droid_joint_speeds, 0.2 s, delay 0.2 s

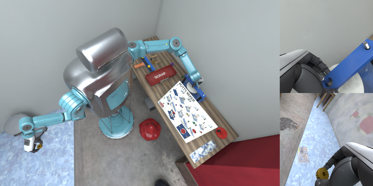R joints -10 -1 122 115 41 -95 -42, -104 -571 106, 0 1 -100, 42 -91 -1, 13, tips 16 27 124, 15 65 125, 7 45 63. L joints 95 59 -122 73 57 -59 99, 521 563 143, 1 2 -100, -41 -91 -2, 35, tips 15 -21 124, 21 -71 126, 4 -71 126. Torso joints 423. Base. Camera 429 -267 1107, -23 41 -88, 79 61 8

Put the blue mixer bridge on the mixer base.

[0.00, 0.00, 0.00, 0.00, 0.00, 0.00, 0.00, 1.00, 0.000, 0.000, 0.000, 0.000, 0.000, 0.000, 0.000, 0.000, 0.000, 0.00, 0.00, 0.00, 0.00, 0.00, 0.00, 0.00, 0.49, 0.000, 0.037, 0.000, 0.000, -0.034, 0.000, 0.000, -0.033, 0.000, 0.000, 0.000, 0.000, 0.00]
